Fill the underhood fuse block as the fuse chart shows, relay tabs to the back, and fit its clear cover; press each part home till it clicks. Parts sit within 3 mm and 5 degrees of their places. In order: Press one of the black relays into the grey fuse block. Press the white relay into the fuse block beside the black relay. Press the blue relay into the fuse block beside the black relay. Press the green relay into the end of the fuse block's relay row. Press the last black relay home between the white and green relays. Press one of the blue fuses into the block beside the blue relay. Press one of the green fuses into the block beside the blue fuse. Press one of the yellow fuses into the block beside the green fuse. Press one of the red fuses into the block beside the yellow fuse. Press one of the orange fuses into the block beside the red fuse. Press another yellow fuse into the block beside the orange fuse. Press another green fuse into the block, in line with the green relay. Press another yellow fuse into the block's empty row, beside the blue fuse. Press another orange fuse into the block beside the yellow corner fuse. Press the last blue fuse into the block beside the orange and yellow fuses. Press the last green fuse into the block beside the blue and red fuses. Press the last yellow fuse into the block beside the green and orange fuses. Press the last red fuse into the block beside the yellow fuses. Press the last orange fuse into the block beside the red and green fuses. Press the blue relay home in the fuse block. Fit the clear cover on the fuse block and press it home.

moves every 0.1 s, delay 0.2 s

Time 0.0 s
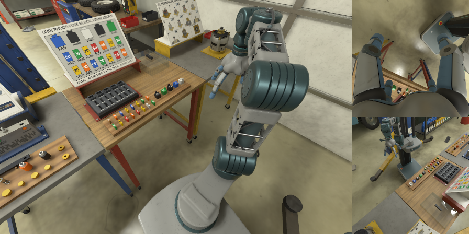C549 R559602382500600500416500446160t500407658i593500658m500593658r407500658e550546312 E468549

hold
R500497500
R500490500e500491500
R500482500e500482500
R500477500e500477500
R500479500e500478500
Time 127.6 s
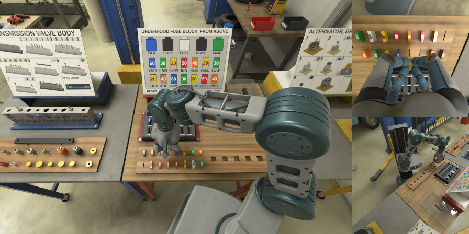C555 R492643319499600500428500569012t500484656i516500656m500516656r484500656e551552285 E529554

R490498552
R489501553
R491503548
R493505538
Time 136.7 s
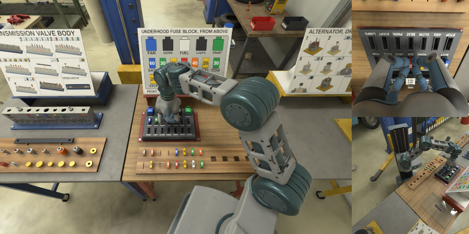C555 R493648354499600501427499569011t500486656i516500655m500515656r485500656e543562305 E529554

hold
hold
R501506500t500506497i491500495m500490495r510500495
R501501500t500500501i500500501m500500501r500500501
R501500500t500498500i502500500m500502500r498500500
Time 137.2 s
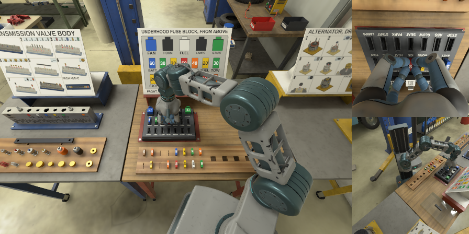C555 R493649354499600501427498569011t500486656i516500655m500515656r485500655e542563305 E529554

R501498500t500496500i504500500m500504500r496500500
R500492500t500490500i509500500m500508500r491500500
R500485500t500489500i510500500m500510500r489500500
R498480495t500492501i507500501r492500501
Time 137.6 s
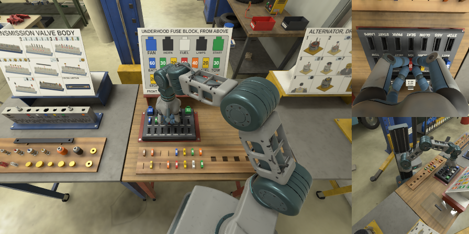C555 R493648354499600501427499569017t500483656i519500656m500519657r482500656e543562305 E529554

R494480488t500498501i502500501m500502501r497500501
R487487475t500504499i494500499m500493498r506500499
R482495462t500504501i497500501m500497501r503500501
R478499454499501499500t500501500i499500500m500498500r501500500
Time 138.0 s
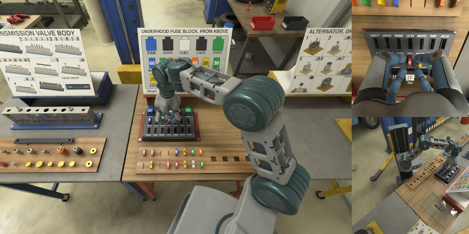C555 R492641351499600501427499569036t500472657i528500657m500528657r473500657e543560302 E529554

R477500451t500507497i491500496m500491496r509500496
R477504452t500501500i499500500m500500501r500500501
R478507454t500499501
R481512461r496500502
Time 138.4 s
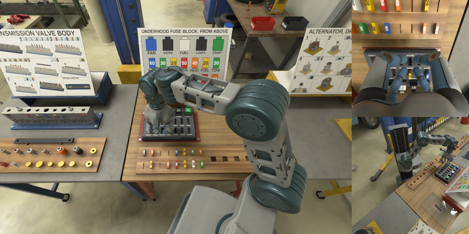C555 R484640334500600500428500569025t500477656i523500656m500522656r478500656e542556295 E529554

R486517470m500502501e493505491
R492518482i501500501m500501500
R497515492
R498510497
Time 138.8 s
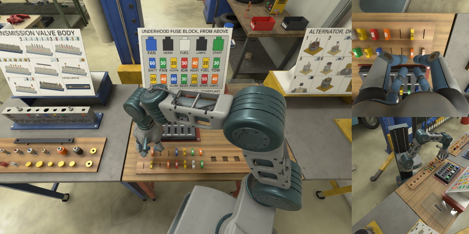C555 R476645317500600500428500569028t500477657i523500657m500523658r477500657e538556289 E529554

R499505499
R500502500
hold
hold
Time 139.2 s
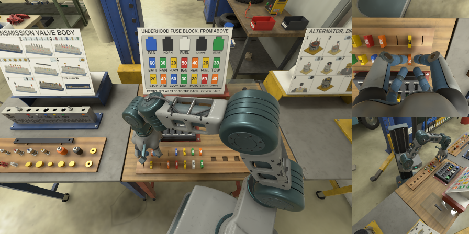C555 R475649315500600500428500569028t500477657i524500658m500524658r476500657e536557289 E529554

hold
R501506500
R502512500
R501514500
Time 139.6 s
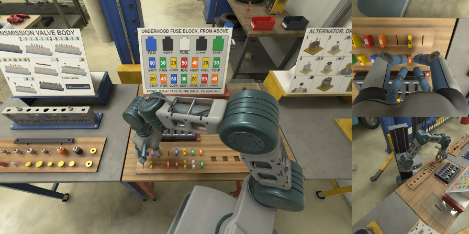C555 R475650315500600500428500569028t500477657i524500658m500524658r476500657e536557289 E529554

R500512500
R501508500
hold
hold
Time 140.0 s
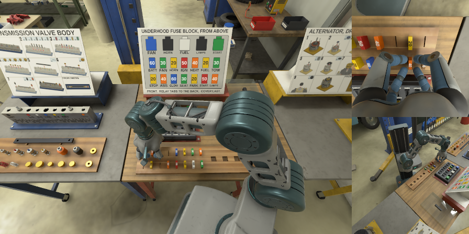C555 R475655315500600500428500569028t500477657i524500658m500524658r476500657e535559289 E529554

Rt500505500i495500500m500495500r504500500
hold
Rt500505500i495500500m500495500r504500500
Rt500504500i495500500m500495500r505500500
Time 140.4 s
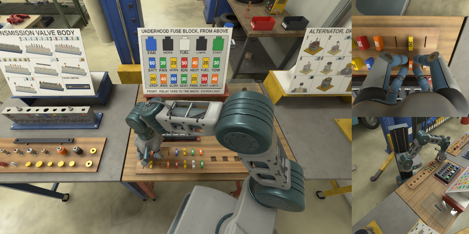C555 R475655315500600500428500569023t500479657i522500658m500522658r478500657e535559289 E529554

Rt500501500i499500500m500499500r501500500
Rt500505497i491500495m500491495r508500496
Rt500510494i483500490m500483490r515500491
Rt500513493i479500488m500480488r520500489
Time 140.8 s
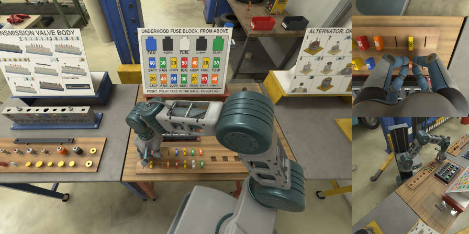C555 R475655315500600500428500569017t500482658i519500658m500518658r481500658e535559289 E529554

R500499500
R500493500
R500485501
R501475502
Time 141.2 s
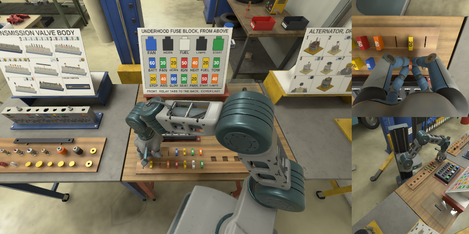C555 R475655315500600500428500569012t500484656i516500656m500515656r484500656e535559289 E529554

R503468504
R508469511
R513473520
R520481530
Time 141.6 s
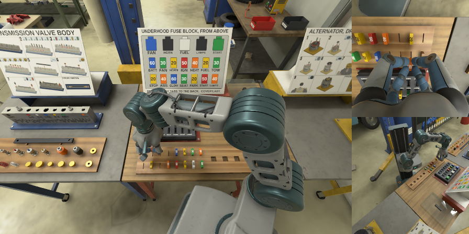C555 R476644316500600500428500569012t500484656i516500656m500515656r484500656e538556289 E529554

R525488536
R528494541
R529498544
R530501545
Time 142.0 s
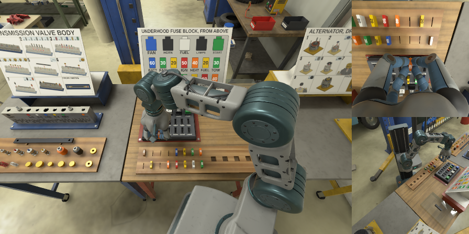C555 R485637329500600500428500569012t500484656i516500656m500515656r484500656e543554291 E529554

R530503544
R526507538
R519510529
R511510516
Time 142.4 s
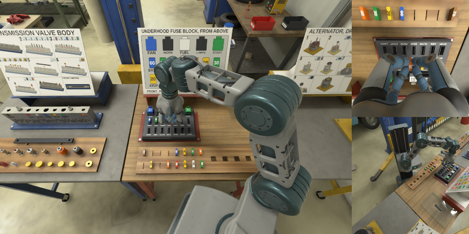C555 R497637348500600499428500569012t500484656i516500656m500515656r484500656e547556298 E529554

R504507506
Re501505500
R499501500
hold
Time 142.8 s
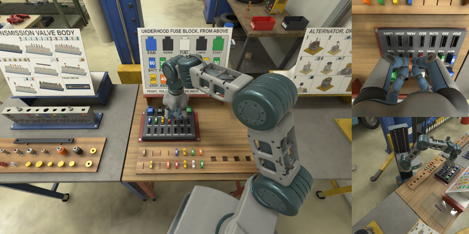C555 R501641354500600499428500569012t500484656i516500656m500515656r484500656e548558302 E529554

hold
R500506499
R501512498
R501514499
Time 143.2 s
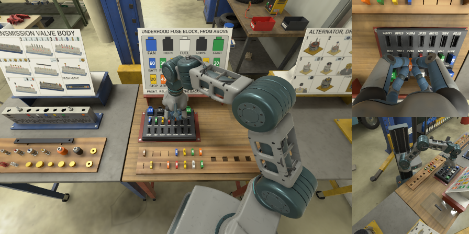C555 R501642354500600500428500569012t500484656i516500656m500515656r484500656e548560302 E529554

R501513499
R500512500500499501500
R500512500
R500513500499500500500
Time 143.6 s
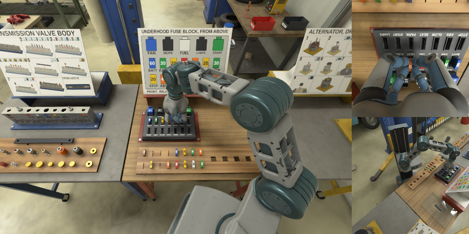C555 R501647354500600500428500569012t500484656i516500656m500515656r484500656e548561303 E529554

R500514500
R501513500
hold
R501510500
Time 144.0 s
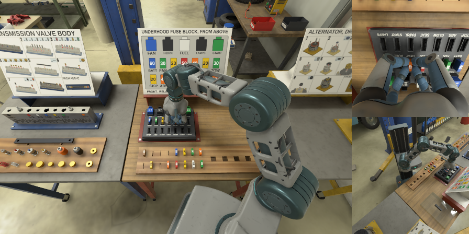C555 R501650354499600500428500569012t500485656i516500656m500515656r484500656e547562304 E529554

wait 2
R501505500t500506497i490500495m500490495r509500495
R501501500t500499500i501500500m500499500r499500500
R501500500t500498500i502500500m500502500r498500500
R501498500t500496500i504500500m500504500r496500500
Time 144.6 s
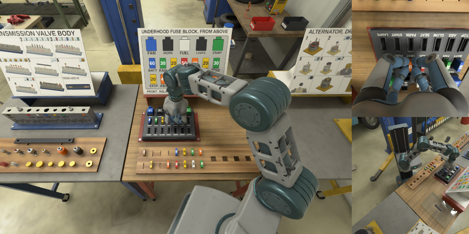C555 R501649354499600499427500569013t500484656i516500656m500516656r484500656e548562304 E529554

R501492500t500492500i508500500m500508500r492500500
R500486499t500490501i509500501m500510501r490500501
R501481495t500494501i507500501m500508501r494500501
R502479489i501500501m500502501r498500501
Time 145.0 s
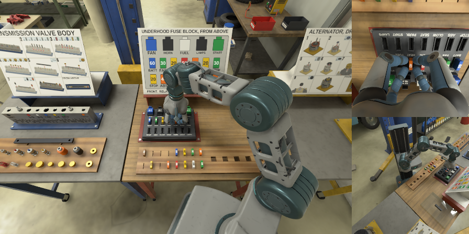C555 R501647354500600499428500569026t500477656i523500656m500522656r477500656e548561303 E529554

R506486476t500504499i493500498m500493498r506500498
R510494462t500503500i497500500m500497500r503500500
R512499453501501500500t500503499i494500498m500494498r506500498
R513500450t500500501i501500501m500501501r499500501
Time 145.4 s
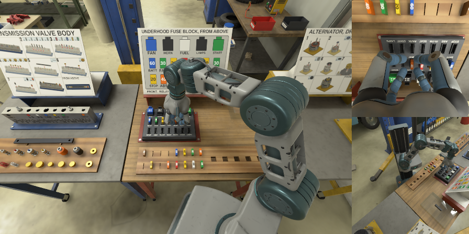C555 R503641346500600499428500569029t500475656i523500656m500524656r476500656e551557299 E529554

R513503451t500503499i494500498m500494498r505500498
R512507455499500499500t500498501i502500501m500503501r497500501
R509512463t500503499i495500498m500495498r505500499
R507516472t500499501i504500502m500504502r497500502
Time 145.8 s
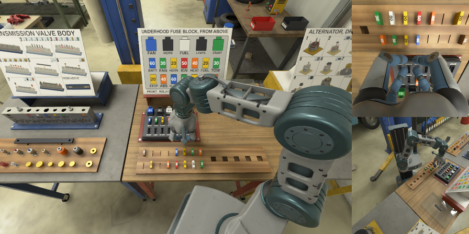C555 R508642326499600501428499570024t500477656i520500656m500520656r479500655e560551285 E529554

R504516483
R502513492
R501509497
R501505499i501500500
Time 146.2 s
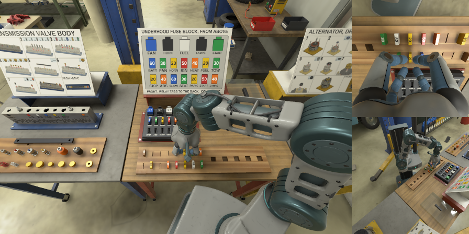C555 R511648316500600501428500570027t500477657i522500657m500523657r477500657e563549279 E529554

hold
hold
R500507500
R500514499500499500500
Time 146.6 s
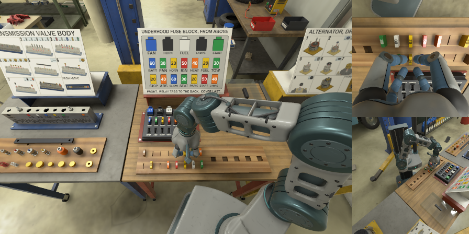C555 R511649315500600500428500570028t500476657i524500658m500524658r476500657e563549279 E529554

R500516499
R500513499
R500508500
hold
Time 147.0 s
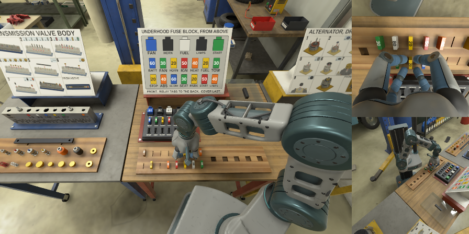C555 R511655315500600500428500569029t500476657i524500658m500524658r476500657e561550280 E529554

hold
Rt500504500i495500500m500495500r504500500
hold
Rt500505500i495500500m500495500r505500500
Rt500505500i495500500m500495500r505500500
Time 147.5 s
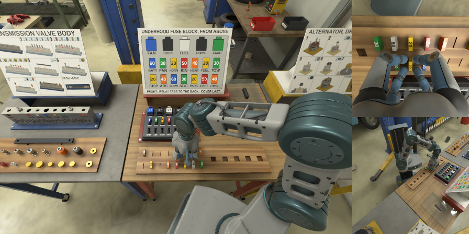C555 R511656315500600500428500569027t500477657i523500658m500523658r477500657e560551281 E529554

Rt500501500i498500500m500498500r501500500
Rt500505497i491500495m500491495r508500496
Rt500510494i483500490m500483490r516500491
Rt500513493i479500488m500479488r520500488
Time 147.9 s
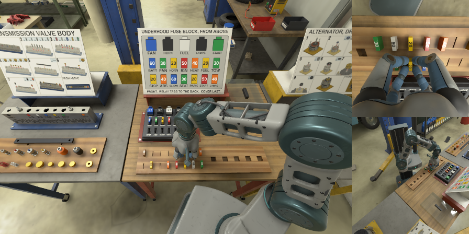C555 R511656315500600500428500569017t500482658i518500658m500518658r481500658e560551281 E529554

R500499500
R500493500m500482490
R500485500
R500475502
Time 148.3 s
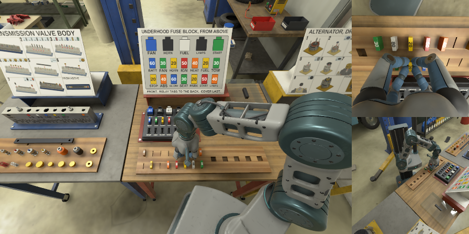C555 R511656315500600500428500569012t500484656i516500656m500515656r484500656e560551281 E529554

R500469507
R499470517
R499476528
R498486540
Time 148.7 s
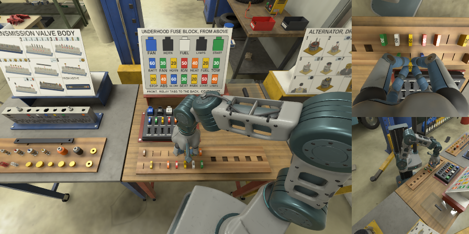C555 R511646316500600500428500569012t500484656i516500656m500515656r484500656e563549279 E529554

R498493549500501500500
R497498554e484515531
R497500554e484518532
R498503547
